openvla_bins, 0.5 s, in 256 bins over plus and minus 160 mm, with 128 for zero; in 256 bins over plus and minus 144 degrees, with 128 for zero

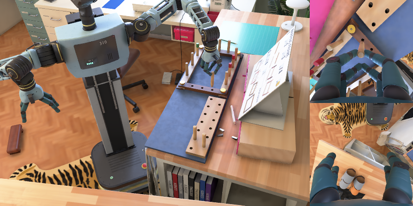R -458 35 1234, 9 72 69, 94 -29 19, 112, tips 19 -66 131, 19 66 131, -19 66 131, -19 -66 131. L 286 -164 1579, 13 71 69, -92 35 -19, 9, tips 18 11 130, 19 -13 131, -19 -4 128, -19 6 128. Base. Camera 2049, -9 -72 -69

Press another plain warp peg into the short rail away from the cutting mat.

128 128 128 128 128 128 255 128 128 128 128 128 128 128 128 128 128 128 128 129 133 128 128 128 128 0 128 128 128 128 128 128 128 128 128 128 128 128 128 128 128
